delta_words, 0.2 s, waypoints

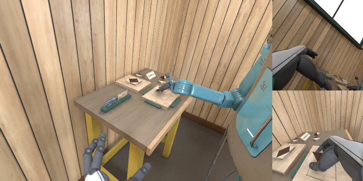R 185 418 786, -63 62 47, 60 0 80, 25, tips 15 18 125, 15 71 125, 6 45 63. L -6 277 207, 31 12 94, 89 32 -33, 96, tips 15 12 123, 21 -106 124, 4 -106 125. Base. Camera 476, 4 49 87, 100 -8 0

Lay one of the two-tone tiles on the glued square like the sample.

R left 12 down 6 near 17 ccw 1 close 16t500511499i501489498m500500500 L right 0 B500500500
